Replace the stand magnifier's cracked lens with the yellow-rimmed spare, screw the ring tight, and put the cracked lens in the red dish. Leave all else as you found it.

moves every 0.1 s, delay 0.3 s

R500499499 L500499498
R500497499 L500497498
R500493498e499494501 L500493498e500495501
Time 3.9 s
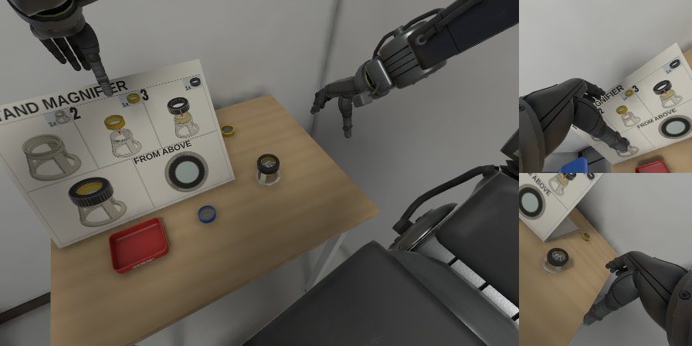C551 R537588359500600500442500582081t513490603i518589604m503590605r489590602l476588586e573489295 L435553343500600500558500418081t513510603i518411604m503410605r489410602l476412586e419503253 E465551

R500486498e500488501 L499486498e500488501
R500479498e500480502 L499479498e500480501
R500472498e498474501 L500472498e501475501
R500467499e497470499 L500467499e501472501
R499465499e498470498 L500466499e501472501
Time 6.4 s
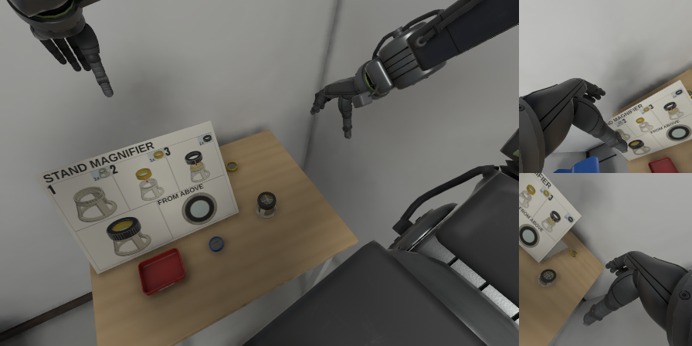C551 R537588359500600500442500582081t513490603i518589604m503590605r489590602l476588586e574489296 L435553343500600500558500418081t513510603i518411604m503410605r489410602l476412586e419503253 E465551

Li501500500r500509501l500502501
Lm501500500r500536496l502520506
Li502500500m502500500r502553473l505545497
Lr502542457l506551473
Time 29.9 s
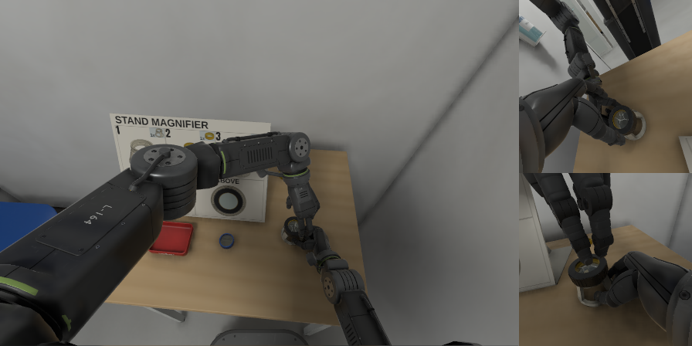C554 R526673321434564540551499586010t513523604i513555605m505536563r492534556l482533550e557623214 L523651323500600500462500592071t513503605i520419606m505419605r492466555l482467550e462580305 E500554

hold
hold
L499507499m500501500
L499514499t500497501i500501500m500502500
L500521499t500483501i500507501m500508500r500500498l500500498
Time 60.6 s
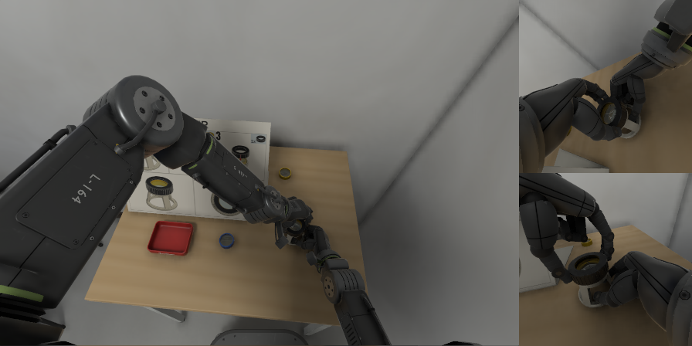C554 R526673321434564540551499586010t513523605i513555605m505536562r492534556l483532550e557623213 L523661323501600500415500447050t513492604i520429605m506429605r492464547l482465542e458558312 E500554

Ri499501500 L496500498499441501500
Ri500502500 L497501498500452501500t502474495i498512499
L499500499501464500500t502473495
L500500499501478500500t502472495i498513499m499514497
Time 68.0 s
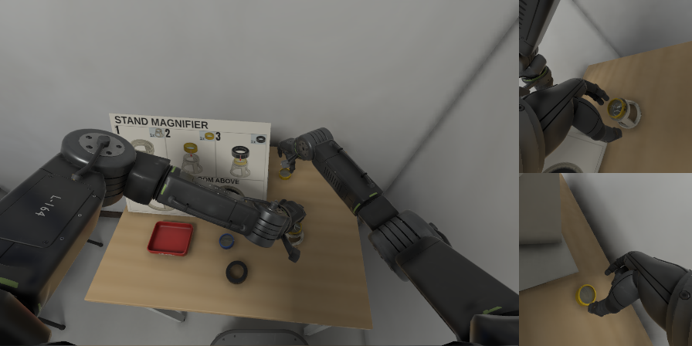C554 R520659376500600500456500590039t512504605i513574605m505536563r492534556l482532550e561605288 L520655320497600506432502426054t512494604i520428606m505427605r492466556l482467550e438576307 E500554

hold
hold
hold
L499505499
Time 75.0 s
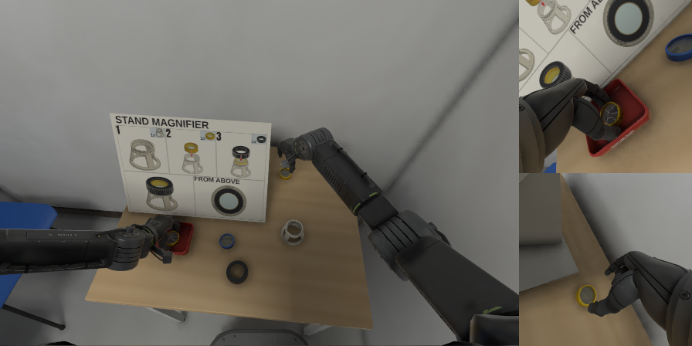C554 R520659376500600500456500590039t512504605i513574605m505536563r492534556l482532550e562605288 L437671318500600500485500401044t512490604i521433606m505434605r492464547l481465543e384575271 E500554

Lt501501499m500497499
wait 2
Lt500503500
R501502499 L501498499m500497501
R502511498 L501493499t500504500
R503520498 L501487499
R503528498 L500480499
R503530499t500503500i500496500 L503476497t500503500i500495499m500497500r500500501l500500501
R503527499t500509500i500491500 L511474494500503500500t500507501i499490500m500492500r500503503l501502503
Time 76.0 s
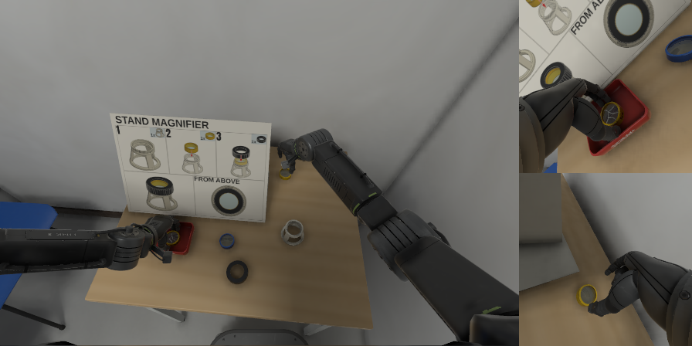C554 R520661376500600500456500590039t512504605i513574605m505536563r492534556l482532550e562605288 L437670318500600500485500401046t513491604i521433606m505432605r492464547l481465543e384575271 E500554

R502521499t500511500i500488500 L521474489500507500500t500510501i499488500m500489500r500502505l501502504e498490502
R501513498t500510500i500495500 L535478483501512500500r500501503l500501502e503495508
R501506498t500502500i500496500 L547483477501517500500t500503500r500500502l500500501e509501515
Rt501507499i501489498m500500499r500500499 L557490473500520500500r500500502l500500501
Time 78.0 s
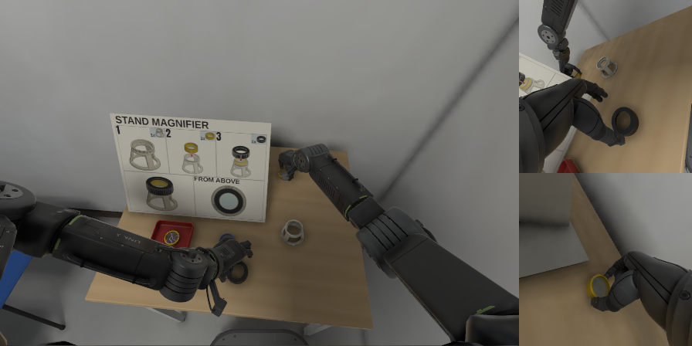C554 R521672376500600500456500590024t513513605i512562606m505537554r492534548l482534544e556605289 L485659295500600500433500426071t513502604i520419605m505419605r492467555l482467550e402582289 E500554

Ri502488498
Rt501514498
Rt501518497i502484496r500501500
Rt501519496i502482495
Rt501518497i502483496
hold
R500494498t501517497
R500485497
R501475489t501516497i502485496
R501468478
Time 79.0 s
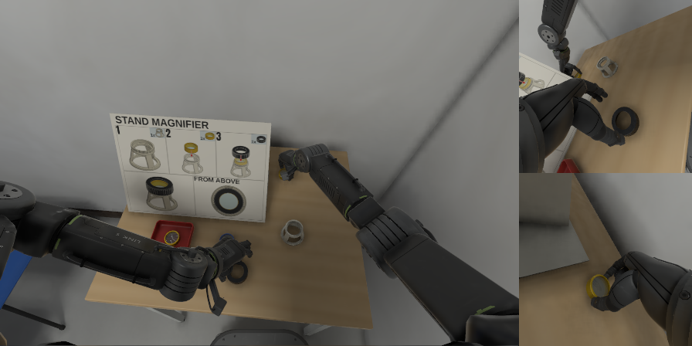C554 R521672376500600500456500590024t513513605i513561605m505538553r491536547l482535543e556605289 L484659295500600500433500426071t513502604i520419605m505419605r492467555l482467550e401582289 E500554

R503466465
R503467455500501501500t501518496i501484496
R503473451499507501500t502521495i502481495
R502481450499514501500
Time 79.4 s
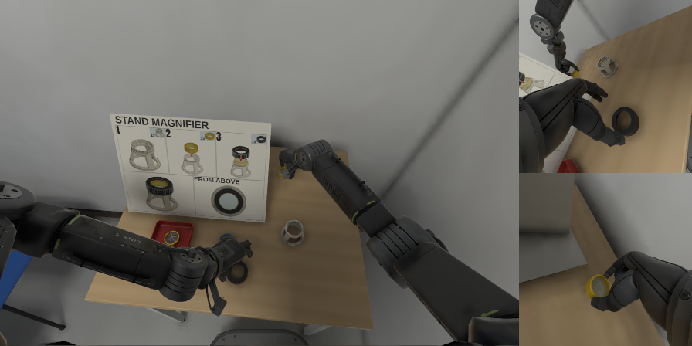C554 R521664371500600500456500590024t512513605i513561605m505538553r491536547l482535543e564609283 L484659295500600500433500426071t513502604i520419605m505419605r492467555l482467550e401581289 E500554

R502489451499520500500t501519496
R502495451500523500500t501518497i502482496
R502497451500524500500t501517497i502483496
R502499450500525500500t501516497
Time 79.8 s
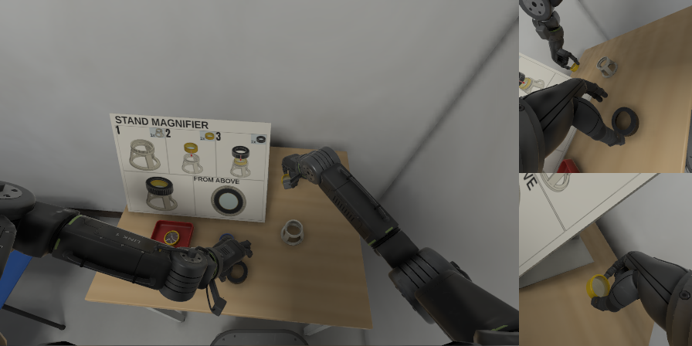C554 R521657356500600500467500594024t513514604i513561605m505538553r491536547l482535543e571615271 L484659295500600500433500426071t513502604i520419605m505419605r492467555l482467550e401582289 E500554

R502499450500525500500t501515498i502485497
R503499450499526500500t501514498i502486497
R502501453499523500500
R502502458499520500500t501514498i501487497
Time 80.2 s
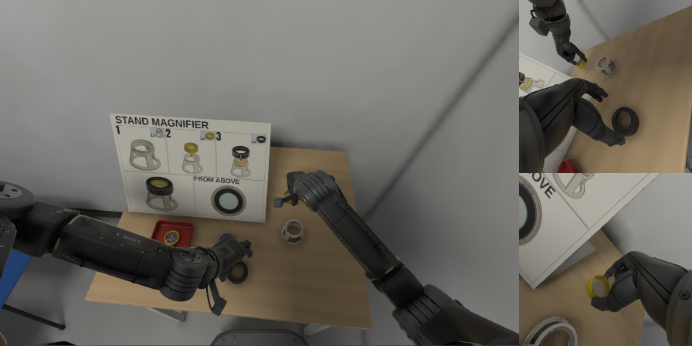C554 R522656341499600500493500600024t512513604i513562605m505538553r491536547l482535543e570621257 L484659295500600500433500426071t513502604i520419605m505419605r492467555l482467550e401581289 E500554

R501505466500514499500t501515497i501486497e487507467
R501507474e488505472
R501507483e490503480
hold
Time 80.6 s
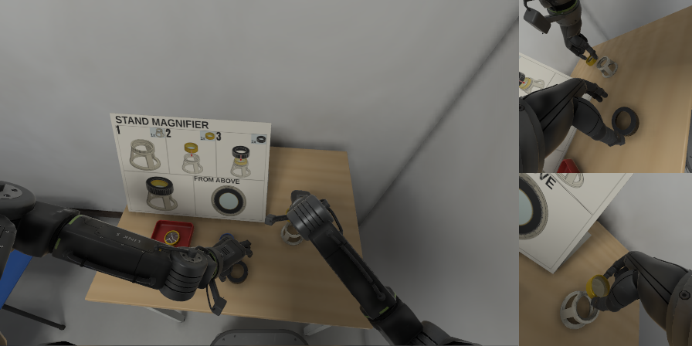C554 R523657329499600500514500599024t512513605i513562605m505538553r491536547l482535543e567624247 L484659296500600500433500426071t513502604i520419605m505419605r492467555l482467550e401581289 E500554

R500502496t501517497i502484496
R500501498
hold
hold
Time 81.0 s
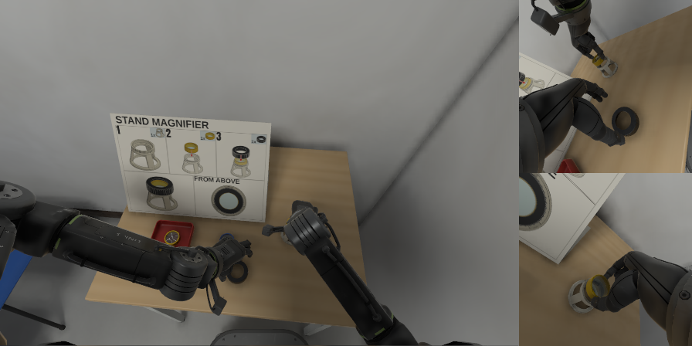C554 R523659323500600500519500598024t513513604i512562605m505538553r491536547l482535543e564625240 L484659296500600500433500426071t513502604i520419605m505419605r492467555l482467550e401582289 E500554

hold
hold
R501500499
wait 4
R502500499
R503502499
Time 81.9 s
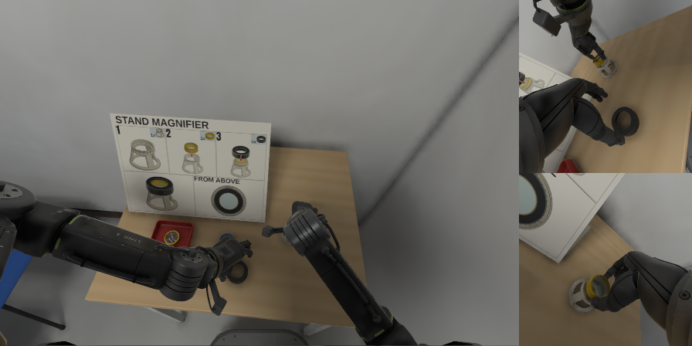C554 R523659323500600500519500598024t512513604i512561605m505538553r491536547l482535543e564625239 L484659296500600500433500426071t513502604i520419605m505419605r492467555l482467550e401582289 E500554

R503504499
R501506499
R500506499
R500507499
R500507499
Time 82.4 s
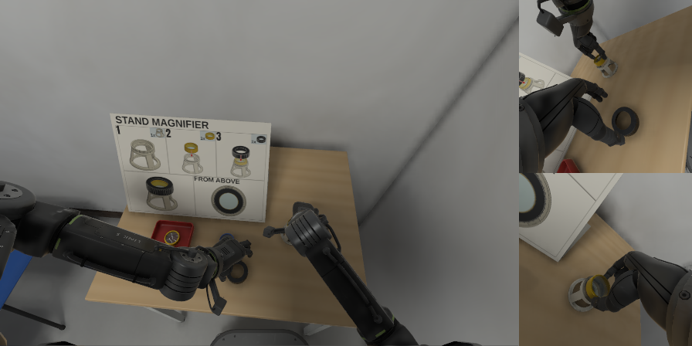C554 R524660323500600500519500598024t512513604i512561605m505538553r491536547l482535543e564625239 L484659296500600500433500426071t513502604i520419605m505419605r492467555l482467550e401582289 E500554

R501506499
R501504499
R501499499
hold
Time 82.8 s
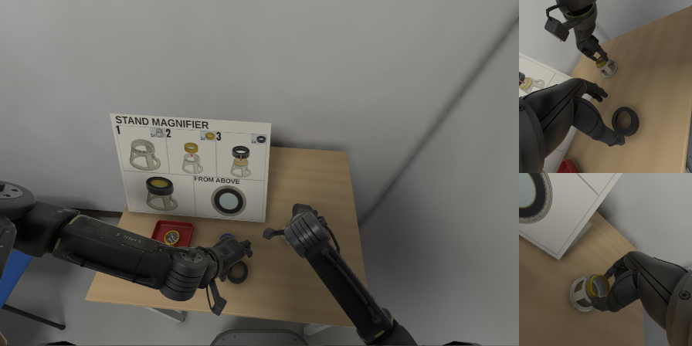C554 R524662323500600500519500598024t512513604i512561605m505538553r491536547l482535543e564625239 L484659296500600500433500426071t513502604i520419605m505419605r492467555l482467550e402582289 E500554

hold
hold
hold
hold
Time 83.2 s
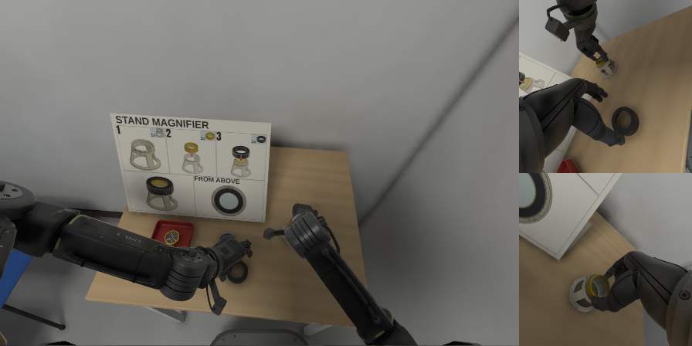C554 R524662323500600500519500598024t512513604i512561605m505538553r491536547l482535543e564625239 L484659296500600500433500426071t513502604i520419605m505419605r492467555l482467550e402582289 E500554

Rt500510499i501491499 L500506499500494500500
Rt500501500i500499500 L500513499500487500500
Rt500499500i500501500 L500519499500481500500
R500498499t500498500i500501500 L500521499500479500500
R500492499t500498500i500501500 L500522499500480500500
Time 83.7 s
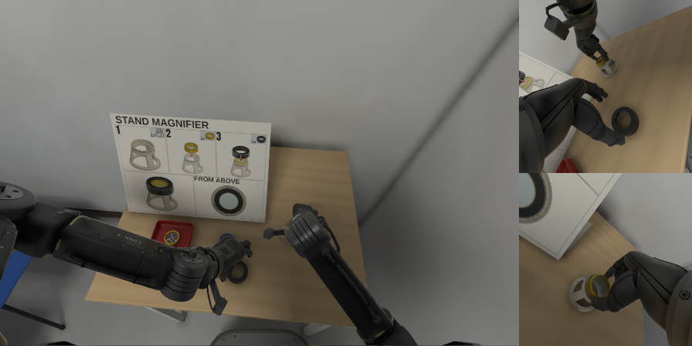C554 R524662323500600500519500598025t512513604i512562605m505538553r491536547l482535543e564625239 L484660296500600500435500424071t513502604i520419605m505419605r492467555l482467550e402582289 E500554

R501485499500501501500t500498500i500502500 L500522499500482500500t500497500i500502500m500503500e513522492
R504482497501502504500t500496500i500506500m500499503r500500501l500499502 L500521498500487500500t500491500i500508500m500509500
R508483494503504508500t500498500m500500505r500500503l500498505 L501518499t500488500i500511500m500512500
R514488491505506512500m500500505r500499504l500499503 L501512499t500490500i500511500m500507500
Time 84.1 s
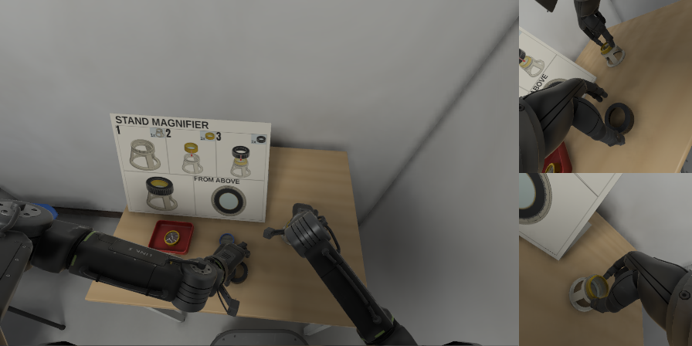C554 R524660323500600500519500598029t512510604i512564605m505538553r491536547l482535543e564625239 L484668296500600500455500411069t513502604i520419605m505420605r492467555l482467550e405592285 E500554

R517493488507508516500t500504500i500496500m500499507r500498507l501499505 Lt500499500i500504500m500501500
R519497487508509518500t500510500i500490500 Lt500492500m500504500
R519501487508509519500t500513500i500488500 Lt502474496i499510499m500512498r500499498l500500498
R517502488508509519500t500511500i500494500 Lt503459489i498519497m500520495r500500497l501500498
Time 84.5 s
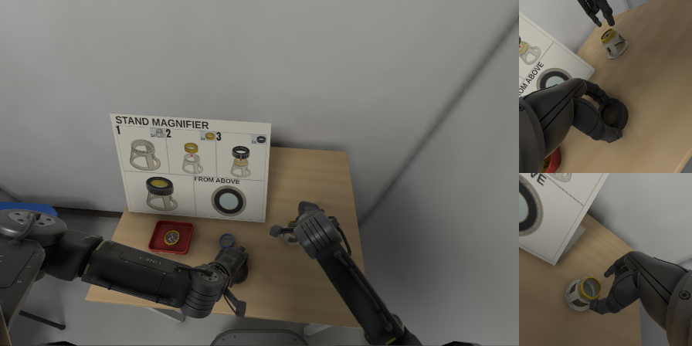C554 R526656322491600504523499597033t512508604i512569605m505538558r492535551l482533547e566625236 L484672296500600500461500408053t513494604i520429605m505428605r492467555l482467550e407595284 E500554

R515503490508509519500t500504500i500495500 Lt504457487i498521497m500522494
R513504491508509520500t500503500 Lt504456485i498523496m499524493r500500498l501499498
R512506492508509520500t501507498i502489497m500500499r500500499 Lt504457486r500500498
R511507492508509520500t500501500i500499500m500500501r500499500 Lt503461489i498520497m500521495r500500498l500500498
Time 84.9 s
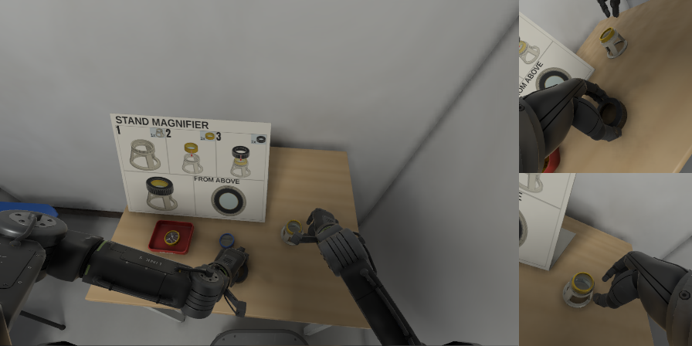C554 R531656319471595514533496594014t512521605i512559606m505536562r492534555l482532550e571623225 L484672296500600500461500408050t513492604i520429605m505429605r492466553l482467548e407595284 E500554

R511507491509508520500 Lt502467492i499517498m500518496r500500498l500500498
R511507491509508520500t500498501i499504501m500500501 Lt501475496i499513499m500514498r500500498
R512507491509508520500 Lt500481497i499509499m500511498r500500498l500500498
R512507491508509519500r500501500 Lt500486499i499507500m501508499r500499498l500499498
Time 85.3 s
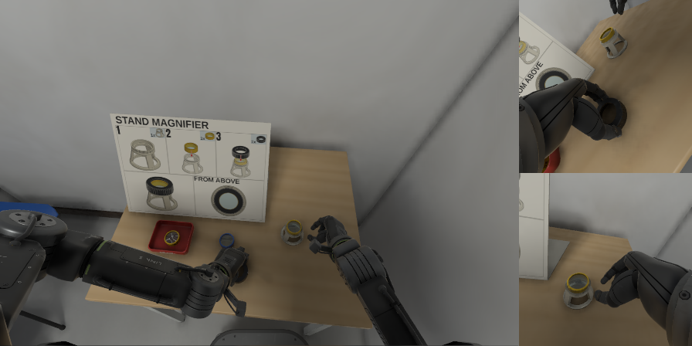C554 R534658317451583526544497590009t513524604i513554605m505536563r492533555l482532550e574620214 L484672296500600500461500408050t513492605i520429605m505429605r492466550l482467545e407595284 E500554

R510507492507508518500 Lt500487499i499506500
R507505494506506513500 Lt501480497i499510499m500511498
Lt502468493i499516498m500517496r499499500
Lt503456486i498522496m499523494
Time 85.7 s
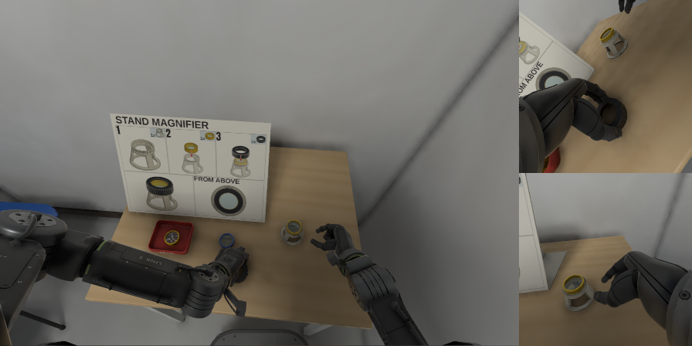C554 R537660315439570537551499586010t513523605i513555605m505536563r492534555l482532550e574617208 L484672296500600500461500408051t513493605i520429605m505429605r492466548l482466543e407595284 E500554

Lt504456485i498522496r500499499
Lm499523493r500499499
Lt503460488i498521497m500522494l500499500
R498503501 L500496500t502468492i499516498m501517496
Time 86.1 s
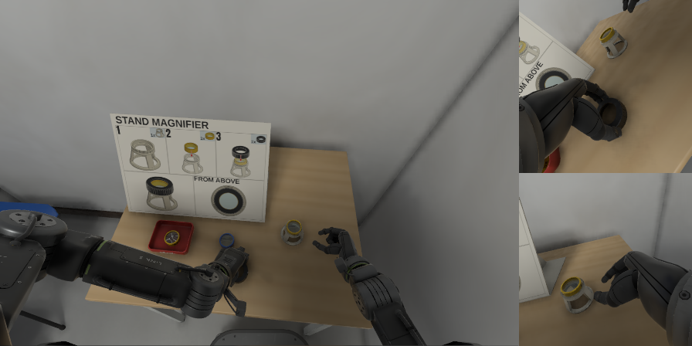C554 R539660314435563542554500584010t513523605i513555605m505536563r492534555l482532550e574616205 L484672296500600500461500408050t513492604i520430605m505429605r491465548l482465543e407595284 E500554

R496510505500498500500 L500487500t501475496i499513499m501514498
R492517510500497499500 L506480504500499500500t500481498i499509500m500511499
R490522513499496499500 L516475510500496501500t500486499i499507500m500509499
R488521514500496499500 L529474519501492501500t500488499i499505500m500507499e526500519
R486518512 L541473528501488501500t501482498i499508499m500510498e539502524
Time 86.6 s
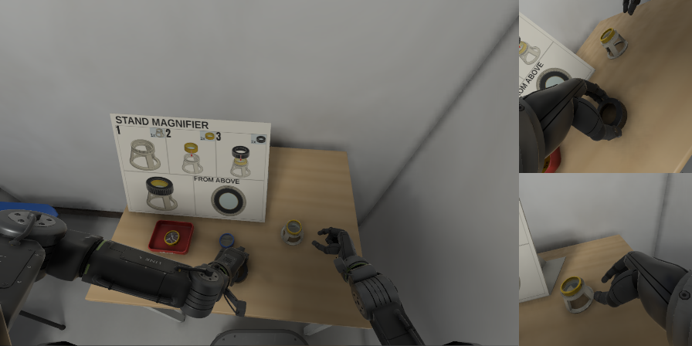C554 R538661314435563542554500584010t513523605i513555605m505536563r492534555l482532550e573617206 L484671296500600500461500408050t513492605i520429605m505429605r491464547l482465543e407595284 E500554

R486513509 L549473534501486500500t502470494i499513498m500515496r500500501l500501501e549503525
R485508506 L554474536500485500500t504457487i498521496m500522493e559492533
R485505504 L555478536500484500500t504454485i498522496m500523493e573469546
R485504503 L554483536500481500500t504455485r500500499l500500499e583454548
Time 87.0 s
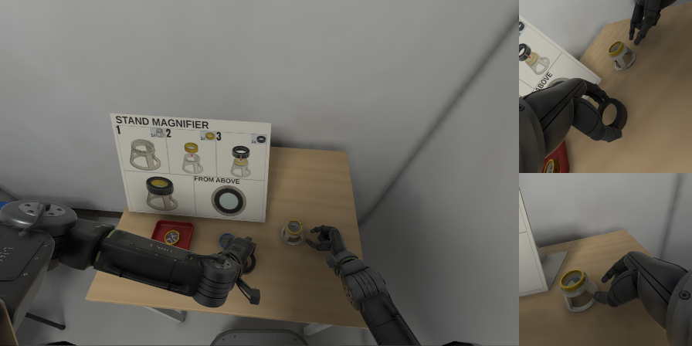C554 R534668319434564539551500586010t513523605i513555605m505536563r492534555l482532550e573620212 L491664301500600500467500406051t512493604i520430606m505429606r491464547l482465543e413594289 E500554

R486504502 L549489535501479500500t504458487i498520497m499521494e581455537
R487504502 L543494531501479500500t503464491i498517498m499518496e570469520
R490505500 L534499524501484500500t502472495i498513499m499514497e552486506
R493506500 L524504516t501479497i499509499m500511498e533500498
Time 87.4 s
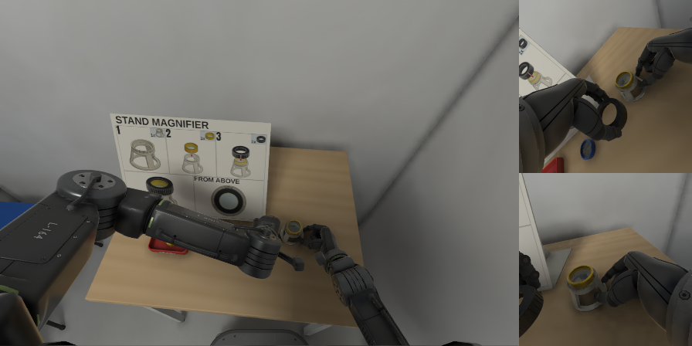C554 R530671320433564539550500586010t513523605i513555605m505536563r492534555l482532550e568622215 L508657313500600499484499401050t513492605i520430605m506430605r491464548l481465543e434588301 E500554

R496505499 L514506510t501484498i499507499m500509498e518506496
Lt500487499i499506500m501507499
L502502502t501484499i499507500m500509499
R499500499 Lt501474496i499512499m500513497l501500501
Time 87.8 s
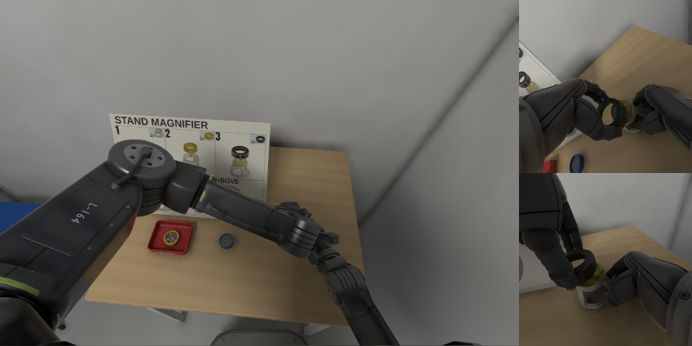C554 R526672321433564539550500586010t513523605i513555605m505536563r492534555l482532550e564622215 L520656322499600500503500400050t513493605i520430605m505429605r492464547l481465543e452581306 E500554

Lt503461490i499518497m500520495r500500501
Lt504455485i498522496m500523493
Li498522496r500499500
Rl500501500 L499499499500499500500l500500499
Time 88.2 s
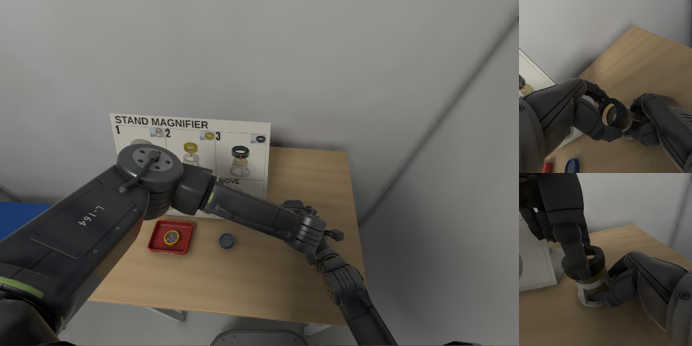C554 R526673321434564539550500586010t513523605i513555605m505536563r492534555l482532550e564623215 L522657323499600500504500400051t513493605i520430605m505429605r492464547l481465543e454582305 E500554

L500500499t503462489i498518497m499520495r500500499
L501501498t502469493i498515498m499516496
Rl500500501 L501503498t501477496i499511499m500512497r500500499l500499500
L501505498t501483498i499508500m500510499e500507496
L500506499t501487499i499505500m500508499e499509495
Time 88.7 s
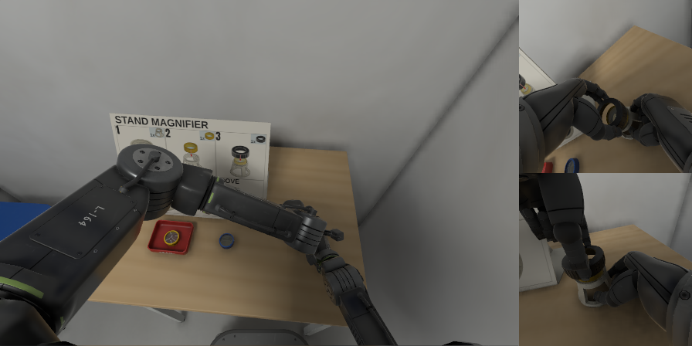C554 R526673321434564539550500587010t513523605i513555605m505536563r492534555l482533550e564623215 L522657323500600500505500400050t513492605i520430605m505429605r492464547l482465543e454582305 E500554

L499507499m500507499
L499507499t501480498i499509499m500511498r500500501
Rl499500500 L499507499t502468494i499515498m500516496l501501501
L500506499t503456486i498522496m500523493
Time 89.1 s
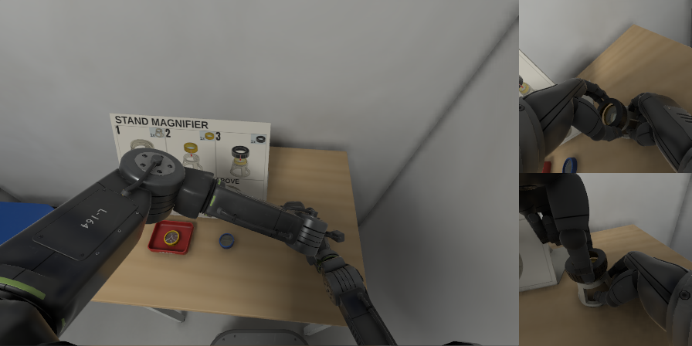C554 R526673321434564539550500586010t513523605i513555605m505536563r492534555l482533550e564623216 L523659323499600500505500400051t513493604i520429605m505429605r492464547l481464543e455584304 E500554

Lt504455485i498522496m500523493
L499499499r500500499
Ll500499499
hold
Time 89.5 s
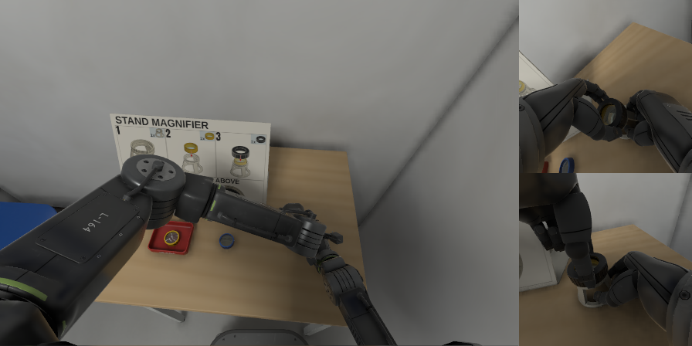C554 R526673321434564539550500586010t513523605i513555605m505536563r492534555l482533550e564623216 L523661323499600500505500400050t513493604i520430605m505430605r492464548l482465543e455586303 E500554

hold
Rl501499500
hold
L500500499500503500500t501471494i499514498m500514497
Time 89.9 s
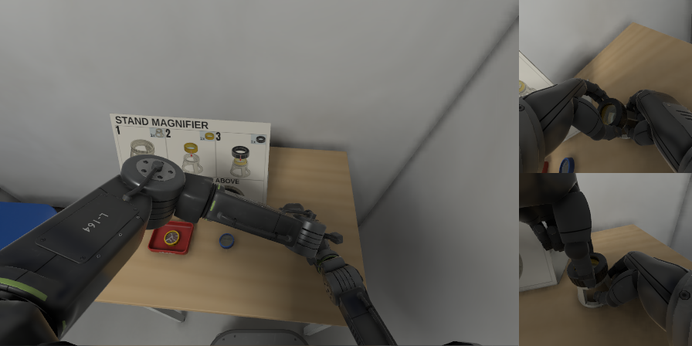C554 R526673321434564539550500586010t513523605i513555605m505536563r492534555l481533550e564623216 L523661323499600500505500400049t513492605i520430605m505430605r492464547l482465543e455586303 E500554

L500500499500508500500t500495500i500502500m500503500
Rl500501500 L500500499500517500500t500501500i500499500m500499500
L499500500500530500500t500501500i500499500m500499500
L498500499500542500500t500496500r500502504l500502503e471490507
L498500499500553500500t500483499i499506500m500506499r500502508l500503507e462492505
L498499499500558499500t501468494i499514499m500514498r500501505l500502504e462490504
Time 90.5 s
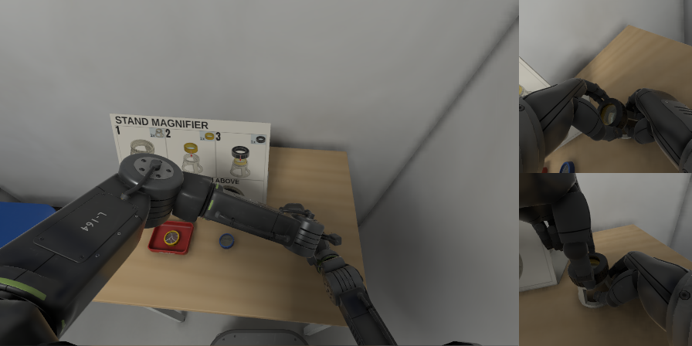C554 R526673321433564539550500587010t513523605i513555605m505536563r492534555l482532550e564623216 L523661323499600500498500400053t513494605i520429605m505429605r492464547l482464542e453585304 E500554

L498499500500559499500t503456486i498523497m499521495r500499500l500499500e468487504
L499499500500557499500t503457485i498523496m499522494r500500498l501499498e478484505
L499499500500553499500t503460487r500500498l501499498
L500499499500548498500t502465490i498519498m501518496r500500498l500499498
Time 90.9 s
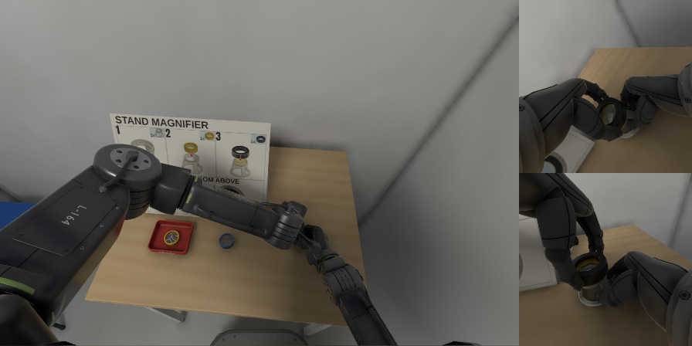C554 R526673321434564539550500586010t513523605i513555605m505536563r492534555l482533550e564623216 L523661323499600500449499414051t513492605i520429605m505428605r492466553l482467548e444582306 E500554

Rt499501499 L500500499500545498500t500472494i499515499m501514498r500500498
L500499501500540499500t499480497i499511500m501510499r500500498l500500498
L499498503500532499500t500486498i500508499m501508499r500500498l500499498e556448507
L498498504500524500500t501490499i500506500m501506499e539469502
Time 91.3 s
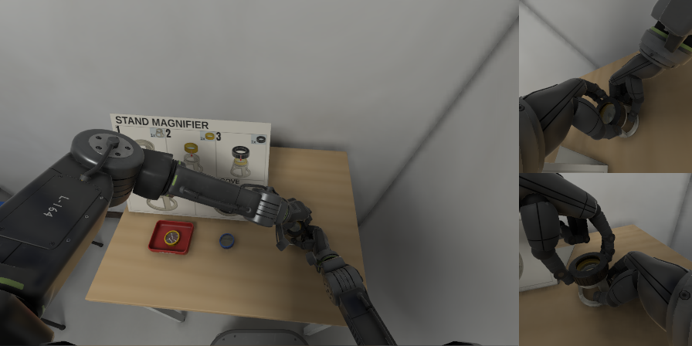C554 R526673321434564539550500586011t513522605i513555605m505536563r492534555l482533550e564623216 L523662322499600500407500463050t514490605i520428605m505428605r492465550l482465545e443571310 E500554

Rt499502500l500499500 L497499502500519501500t501490499r499499499e520486499
L497500499500517501500t500486499i499509500m500509499
L497500499500518501500t500477496i498514499m499514498l500501501e509502499
L498499499500524501500t502465491i498520497m499520495e507504498
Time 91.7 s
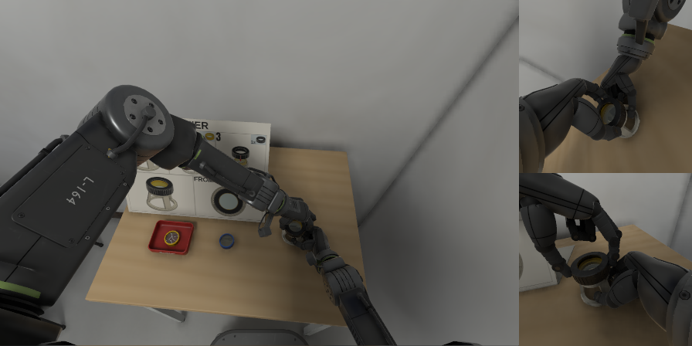C554 R526674321434564539550500586010t513523604i513555605m505536563r492534555l482533550e563623216 L523662323502600501400502495051t513492604i521428605m506427605r492465548l482465543e455560312 E500554

L499499499500533501500t502462489i498521497m500520495e508512497
Rl501501499 L499499499500541501500t502463490e508519495
Rt498500500 L498500500500547501500t501467491i498518497m500517496r500499499l500500499e510529492
L497500500500549500500t500472494i499514499m500514498e514535489
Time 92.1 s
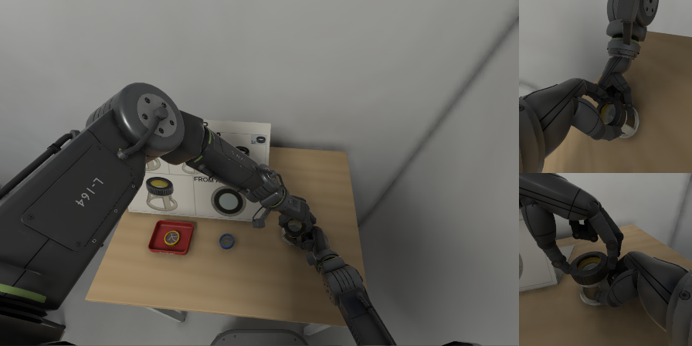C554 R526673321434564539550500586010t513524604i513555605m505536563r492534555l482532550e564623215 L523661323501600500402501520050t513491604i520429605m505428605r491464548l481465543e459560311 E500554

L497500500501549501500t500479496i499510499m500510498e519538486
L496500500500541501500t500484498i499508500m501508499
Rl500500501 L496500500500530501500t500490499i499505500m500505499e519526487
Rt499499500 L497500499500518501500t500496500i500502500m500502500e513517490
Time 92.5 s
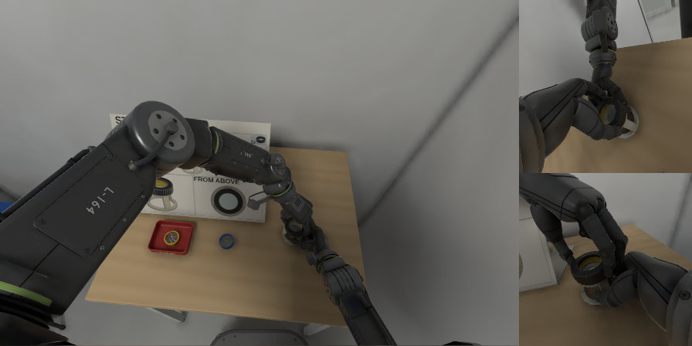C554 R526673321434564539550500586009t513524604i513555605m505536563r492534555l483533549e564623215 L523661323501600500419501559050t513491605i520429605m505428605r491464547l481465543e461567309 E500554

Lt500501500i501500500m500501500
Li500499500m500499500
Lt500501500i500499500m500499500
Rt498499501l499500501 Lt500502500i500498500m500498500
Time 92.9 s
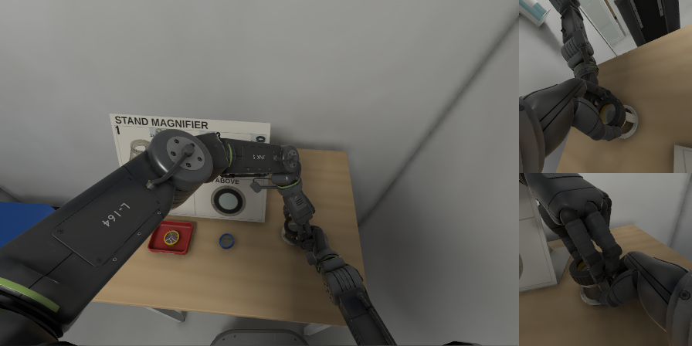C554 R526673321434564539550500586009t513524604i513555605m505536563r492534555l483533550e563623215 L522661323501600500447501585052t513492604i520427605m505427605r491464547l481465542e466576305 E500554

Lt500506500i500495500m500495500r500501501l500500501
Lt500509500i500493500m501491500l500501503
Lt500506500m501494500r500502505l501501505
Lt500502500i500499500m500499500r500501503l501501503
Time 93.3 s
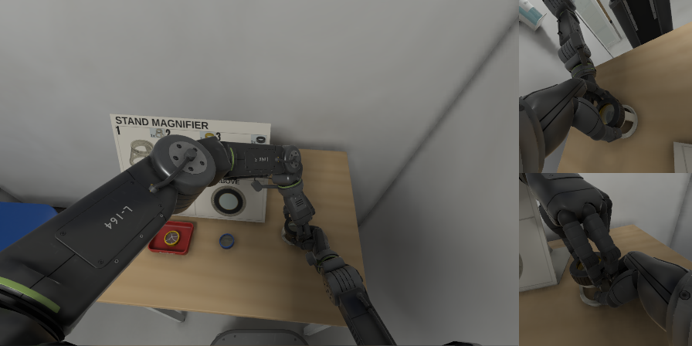C554 R526674321434564539550500586010t512523604i513555605m505536563r492534555l483533550e564623215 L522662323500600500450500587056t512494604i520426605m505424605r491464547l481465542e467577305 E500554

Rt500499499 Li500502500m500501500r501502503
L499499499r500501504l500500501
Rl500500499 Lt500499500r500500504
Ll500500501
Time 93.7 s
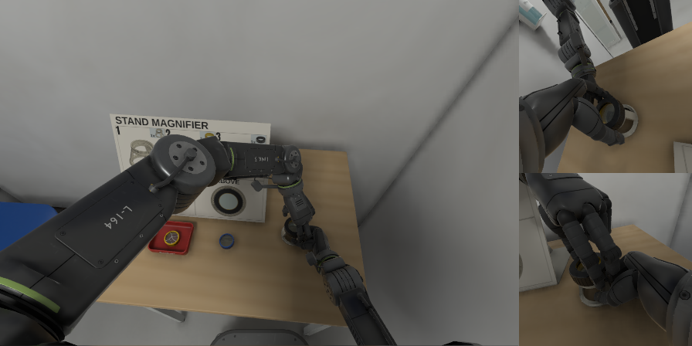C554 R526674321434564539550500586010t512523605i513555605m505536563r492534555l482533551e564623215 L522662323500600500450500587069t512501604i520420605m505419605r491466551l482467547e467577305 E500554

Rt501500500 Lm500502500l501500501
Rt501501500 L499499498r500500501l501500501
Rl501499500 Lm500502500l500500501
Ll500500501
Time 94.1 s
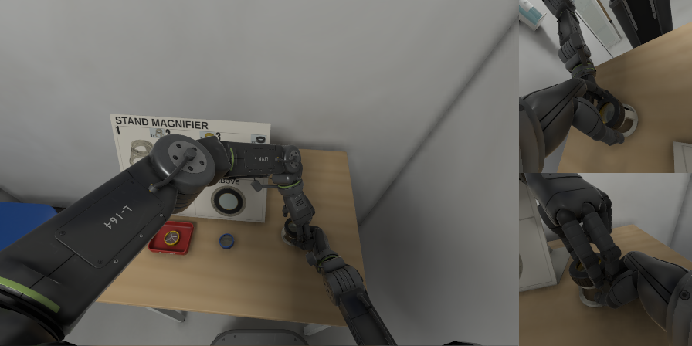C554 R526674321434564539550500586011t512522604i513555605m505536563r492534555l482533550e564623215 L522662323500600500450500587067t512500605i520421605m505420605r492466555l482467548e467577305 E500554

L499499499500497500500l500500501
L499499499500491500500e486502503
L498500499500479500500e472503507
Rl500501500 L499500499500465500500e454505507
L499499499500454499500
